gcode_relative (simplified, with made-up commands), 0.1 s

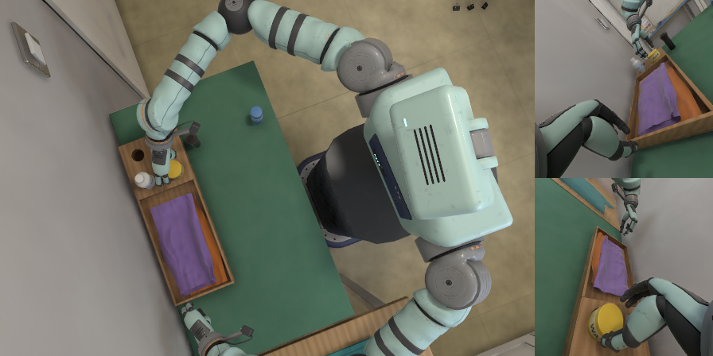R 572 -230 86, 0 0 -100, 58 82 0, 54, tips 13 6 105, 18 72 105, 3 72 106. L 637 131 72, 14 -24 -96, -47 84 -27, 7, tips 12 -26 105, 13 -53 105, 5 -37 63. Base. Camera 386 -3 1165, -4 -10 -99, -93 36 0

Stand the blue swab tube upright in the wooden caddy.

T1 G91 G1 X-11.2 Y-2.1 Z10.4 A0.0 B0.0 C1.2 S46.1
T2 G91 G1 X0.0 Y0.0 Z0.0 A0.0 B0.0 C0.0 S6.8
